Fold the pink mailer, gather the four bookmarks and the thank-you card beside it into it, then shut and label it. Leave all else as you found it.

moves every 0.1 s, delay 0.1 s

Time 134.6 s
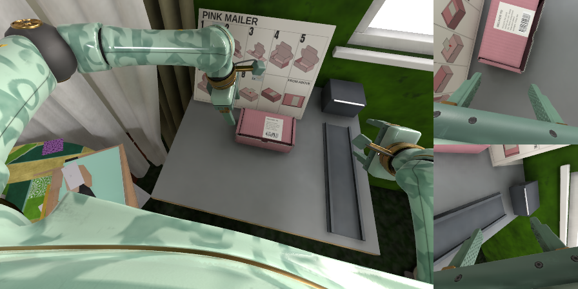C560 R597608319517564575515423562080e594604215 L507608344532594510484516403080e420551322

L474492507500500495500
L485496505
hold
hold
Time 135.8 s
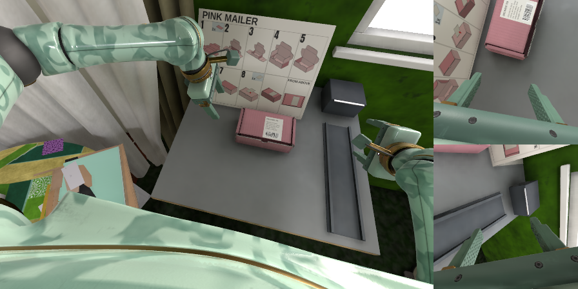C560 R597608319518564575515423562080e594604215 L500605345536593510485517403080e411550319

done
